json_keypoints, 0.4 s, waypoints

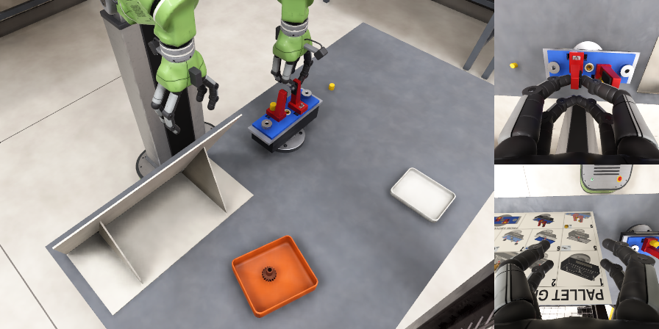R 451 -274 250, 0 0 -100, -2 100 0, 79, tips 19 -48 146, 18 47 146, -18 48 147, -18 -48 147. L 487 21 183, 1 5 -100, 2 -100 -5, 9, tips 18 11 145, 18 -14 146, -18 -4 145, -18 4 145. Base. Camera 948 -594 828, -43 43 -80, 70 71 1
{"right": {"points": [450.5, -274.0, 369.6, 451.3, -323.2, 249.5, 449.7, -224.6, 249.6], "thumb": [18.7, -47.6, 146.4], "index": [18.4, 47.1, 146.5], "middle": [-18.4, 47.7, 146.7], "ring": [-18.4, -47.8, 146.8]}, "left": {"points": [485.8, 14.7, 303.1, 487.8, 6.4, 182.5, 487.2, 35.6, 184.0], "thumb": [18.3, 11.5, 145.1], "index": [18.4, -13.7, 145.6], "middle": [-18.4, -4.4, 144.9], "ring": [-18.4, 4.5, 144.9]}, "base": [0.0, 0.0, 0.000]}

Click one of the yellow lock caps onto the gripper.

{"right": {"points": [450.7, -273.9, 369.6, 451.4, -323.2, 249.5, 449.8, -224.5, 249.6], "thumb": [18.7, -47.7, 146.4], "index": [18.4, 46.6, 146.5], "middle": [-18.4, 48.1, 146.7], "ring": [-18.4, -48.3, 146.6]}, "left": {"points": [486.4, 14.6, 302.6, 488.4, 3.9, 181.9, 487.5, 38.1, 183.7], "thumb": [18.2, 14.4, 144.5], "index": [18.4, -16.4, 145.2], "middle": [-18.4, -7.3, 144.8], "ring": [-18.4, 7.4, 144.9]}, "base": [0.0, -0.1, 0.000]}
